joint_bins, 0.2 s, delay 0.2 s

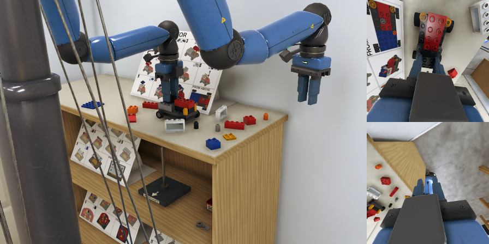R joints 15 19 85 0 -104 0, 534 -338 132, 0 0 -100, -26 -97 0, 24. L joints -14 4 95 0 -99 -75, 452 122 74, 0 0 -100, -100 -1 0, 30. Torso joints 781. Base. Camera -445 -738 458, 69 62 -36, 66 -75 -3

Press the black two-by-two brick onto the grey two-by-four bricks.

128 128 127 128 128 128 66 128 128 125 128 130 128 0 128 128 128 128
